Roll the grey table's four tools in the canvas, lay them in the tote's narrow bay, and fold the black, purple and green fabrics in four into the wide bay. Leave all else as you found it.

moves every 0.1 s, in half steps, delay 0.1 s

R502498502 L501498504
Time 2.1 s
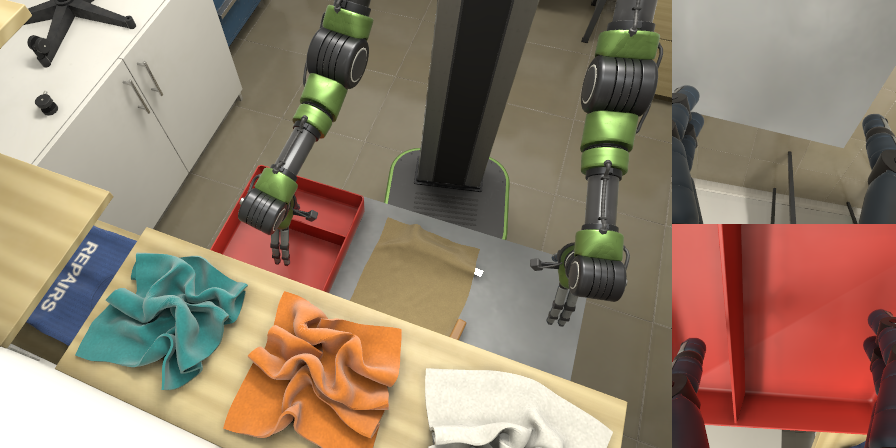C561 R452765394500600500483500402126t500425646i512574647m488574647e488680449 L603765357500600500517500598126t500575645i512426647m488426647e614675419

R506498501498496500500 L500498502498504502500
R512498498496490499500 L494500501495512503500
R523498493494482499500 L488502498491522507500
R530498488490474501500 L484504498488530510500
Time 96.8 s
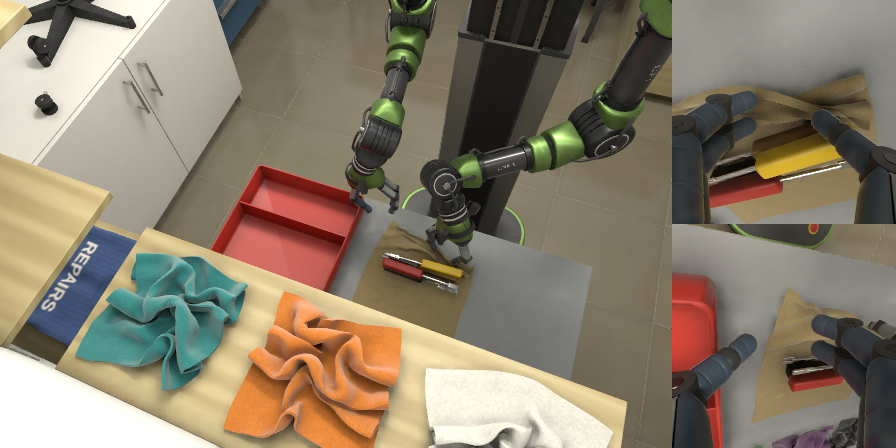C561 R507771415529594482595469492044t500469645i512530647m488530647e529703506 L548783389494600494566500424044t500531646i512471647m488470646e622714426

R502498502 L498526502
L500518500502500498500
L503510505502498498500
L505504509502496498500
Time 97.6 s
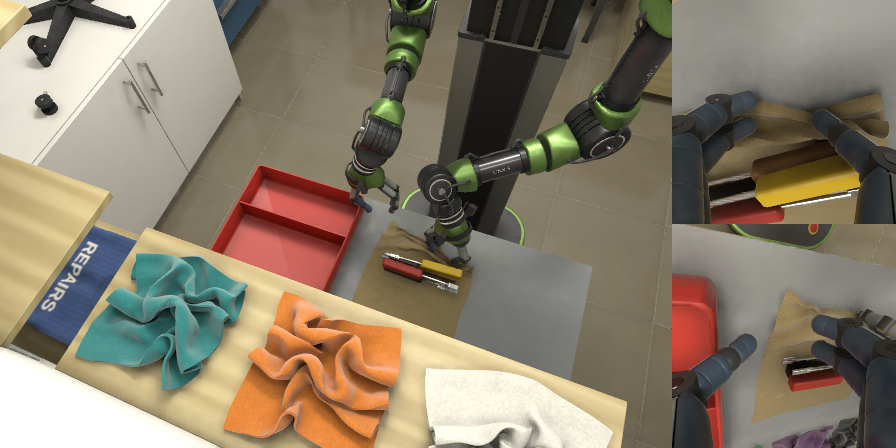C561 R508771415529594482595469492044t500469645i512530647m488530647e530703506 L548788391496600497569501428044t500531646i512471647m488470646e620714425

L511502522504488499500
L509500520504488499500
L511500522502486498500
L509500522502486498500
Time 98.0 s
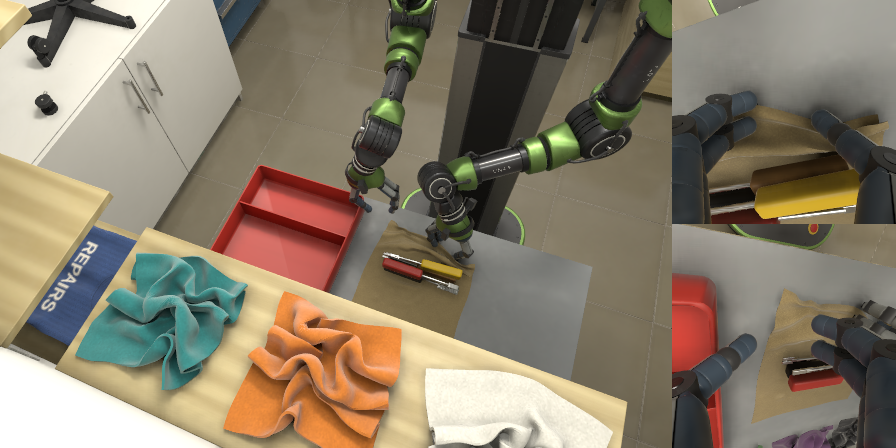C561 R507771415529594482595469492044t500469645i512530647m488530647e530703506 L550788395497600499574502433044t500531646i512471647m488470646e620714425

L511500522502486498500
L509500522502488498500
L511500520502488498500
L509500520502486498500
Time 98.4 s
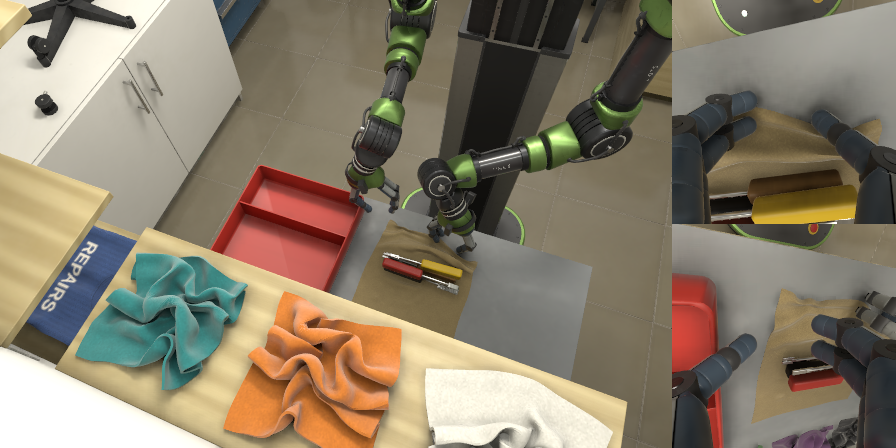C561 R507771415529594482595469492044t500469645i512530647m488530647e530703506 L551788398498600500580501440044t500531646i512471647m488470646e621714425

L510502518502488498500
L506502513502492500500
L505500509
hold
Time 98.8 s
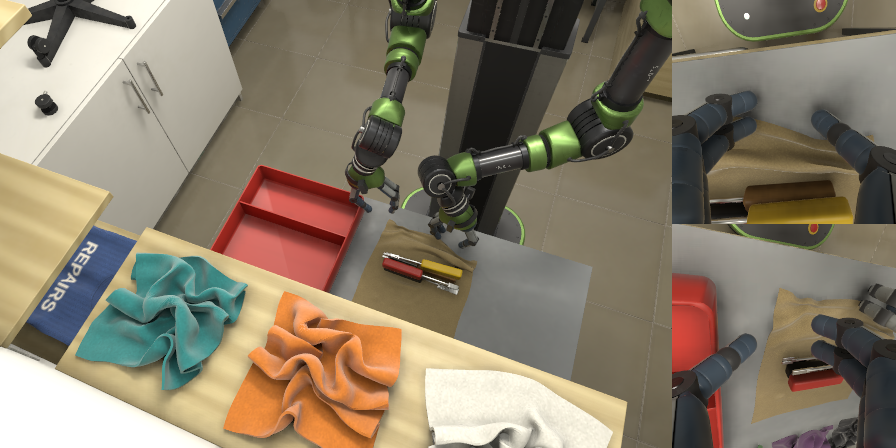C561 R507771415529594482595469492044t500469645i512530647m488530647e530703506 L552789401499600501583502445044t500531646i512471647m488470646e621714426

hold
hold
L500496498t500504499i500495500m500496500
L500488498500502500500t500505499
L501480494500504500500t500504500i500496500
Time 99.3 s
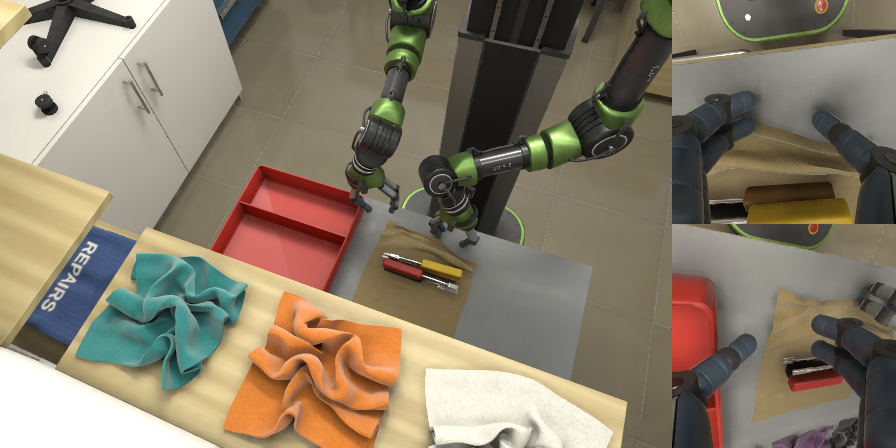C561 R507771415529594482595469492044t500469645i512530647m488530647e530703506 L553788401498600501584502445047t500533645i512469647m488469646e622714426

L501474492500506500500
L500476486500508500500
L499480480500510500500t500499500
L498488473500512500500
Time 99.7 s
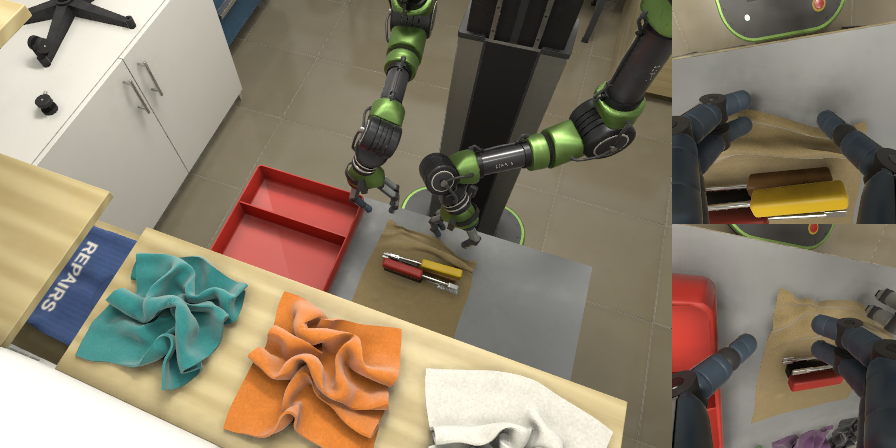C561 R508771415529594482595469492044t500469645i512530647m488530647e530703506 L553784400498600501581502442052t500536645i512466646m488467646e622714426

L498496469500512500500
L498506473498512500500
L499514478498510500500
L500522488
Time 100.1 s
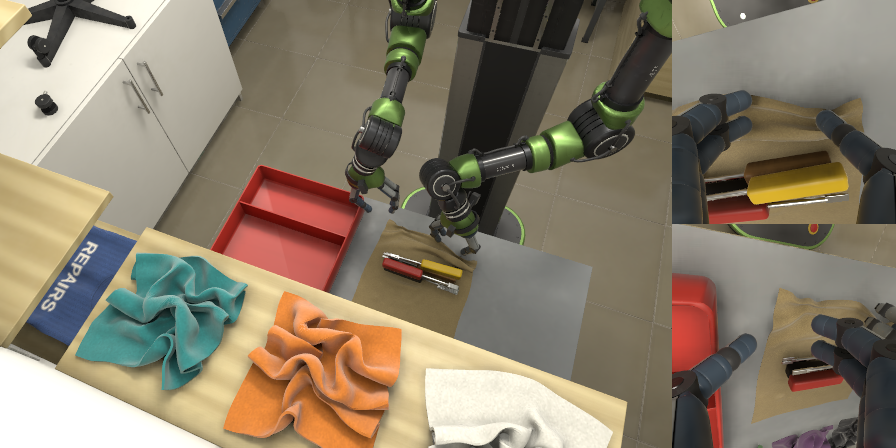C561 R507771415529594482595469492044t500469645i512530647m488530647e530703506 L552784394499600501577502436052t500535645i512466646m488467646e622714426

L501526494500504500500
L500524498
L502518500
L502510500
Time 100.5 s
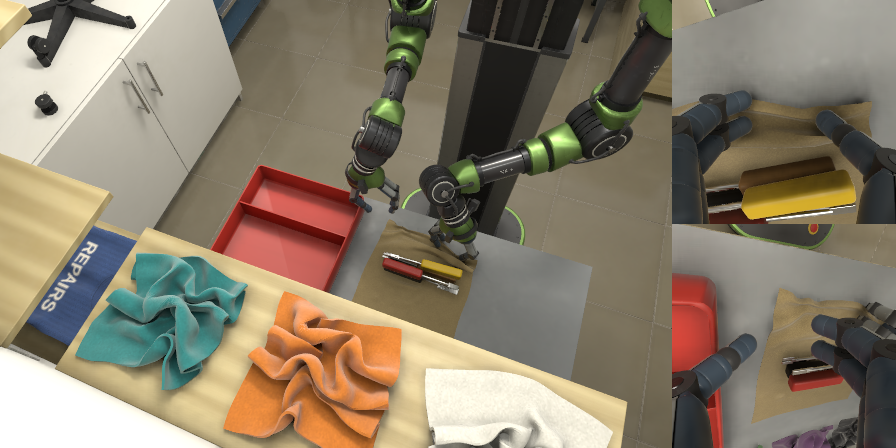C561 R508771415529594482595469492044t500469645i512530647m488530647e530703506 L552788393499600501575502434052t500535645i512466646m488467646e621714425

hold
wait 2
Lt500494499i500505499m500505499
Lt500488498i500510499m500509499
Lt500483497i500513498m500513498
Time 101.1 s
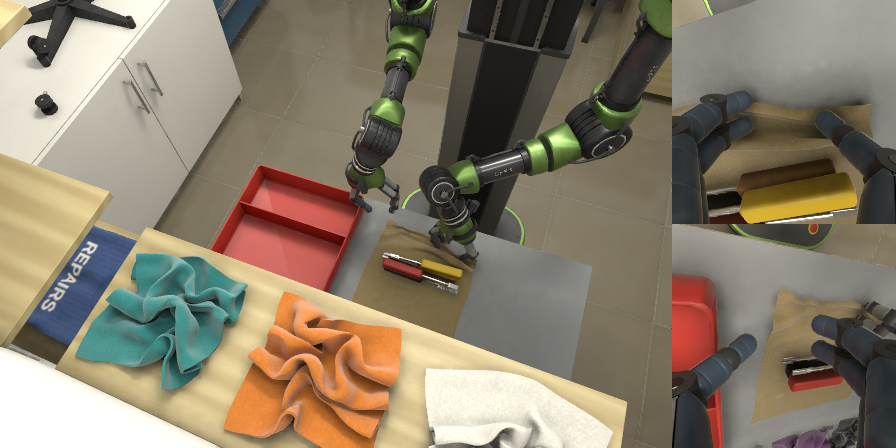C561 R508771415529594482595469492044t500469645i512530647m488530647e530703506 L552789393499600501575501434047t500533645i512468646m488468646e620714425

Lt500485497i500512498m500512498
Li500509498
Lt500497500i500505500m500505500
Li500501501m500501501
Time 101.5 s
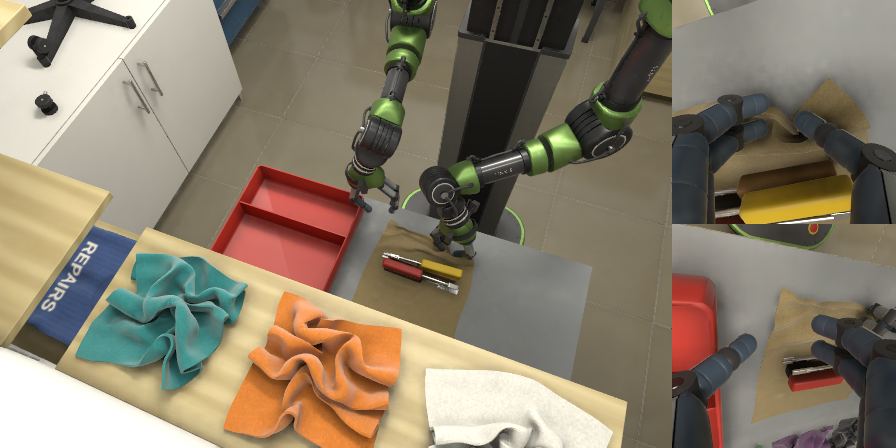C561 R507771415529594482595469492044t500469645i512530647m488530647e530703506 L552789393499600501575501434018t500517642i512481644m488481644e621714425

Lt500505503i500497502m500497502
Lt500509503i500493502m500493502
Lt500510503i500492502m500492502
Lt500510502i500494501m500493501
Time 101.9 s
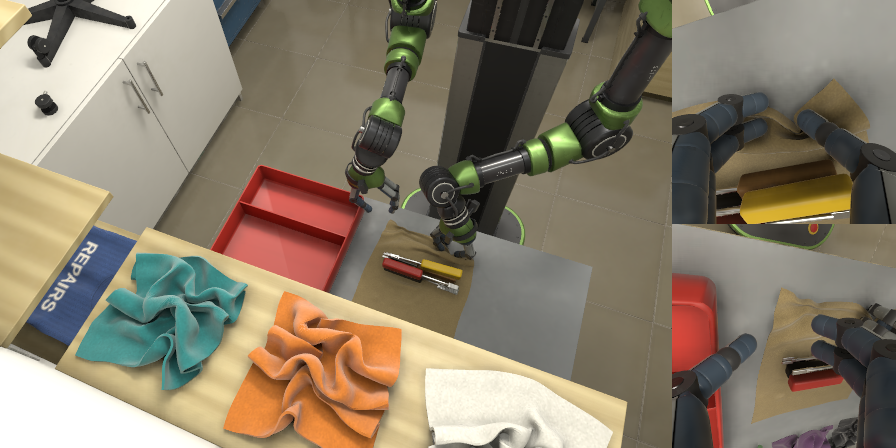C561 R508771415529594482595469492044t500469645i512530647m488530647e530703506 L552789393499600501575502434026t500521644i512478646m488478646e621714425

Lt500509502m500494501
Lt500508502
L502504500m500499500
Lt500499500i500503499m500503499
Lt500491498i500508498m500508498
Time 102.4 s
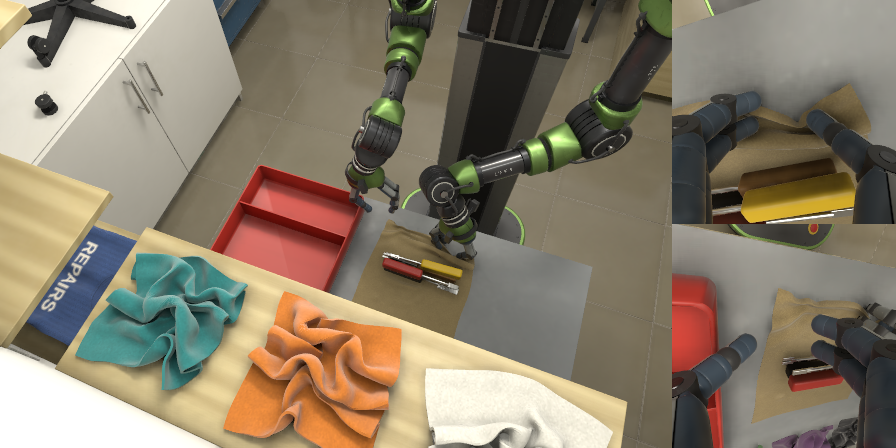C561 R507771415529594482595469492044t500469645i512530647m488530647e530703506 L552788393499600501575501434038t500527645i512474647m488472647e621714425

Lt500485495i500512497m500512497
Lt500484495i500512497m500512497
Lt500502501i500499501m500499501
Lt500502502i500500501m500500501
